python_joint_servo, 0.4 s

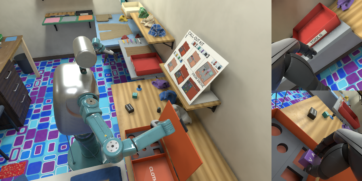R joints 82 82 -64 92 123 -84 -74, 445 -411 111, 0 0 -100, 12 99 0, 23, tips 15 28 124, 21 66 125, 4 66 125. L joints 0 56 52 137 73 -103 18, 371 429 156, 0 0 -100, -100 0 0, 96, tips 15 12 123, 21 -106 124, 4 -106 125. Torso joints 199. Base. Camera 129 -948 1012, 25 70 -66, 94 -34 0
right.servo_j([1.433, 1.428, -1.122, 1.609, 2.146, -1.474, -1.288])
right.gripper.move(0.023)
right.move_thumb(0.015, 0.028, 0.124)
right.move_index(0.021, 0.066, 0.125)
right.move_middle(0.004, 0.066, 0.125)
left.servo_j([0.002, 0.979, 0.906, 2.386, 1.276, -1.795, 0.317])
left.gripper.move(0.096)
left.move_thumb(0.015, 0.012, 0.123)
left.move_index(0.021, -0.106, 0.124)
left.move_middle(0.004, -0.106, 0.125)
torso.move(0.199)
base.move(0.000, 0.000, 0.000)

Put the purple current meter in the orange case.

right.servo_j([1.352, 1.433, -1.151, 1.533, 2.148, -1.430, -1.418])
right.gripper.move(0.008)
right.move_thumb(0.015, 0.042, 0.120)
right.move_index(0.020, 0.057, 0.123)
right.move_middle(0.004, 0.063, 0.123)
